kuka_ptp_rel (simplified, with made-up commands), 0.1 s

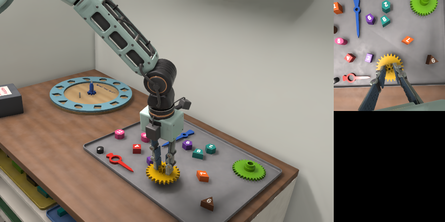R joints 18 46 -25 94 39 41 -70, 511 -307 63, 18 2 -98, 10 -100 0, 26. Torso joints 320. Base. Camera -129 -754 639, 72 51 -46, 61 -79 8

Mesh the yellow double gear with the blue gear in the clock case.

PTP_REL {A1 -3.08, A2 -1.24, A3 -0.57, A4 1.06, A5 -0.85, A6 -0.10, A7 3.26}
GRIP(1.3)
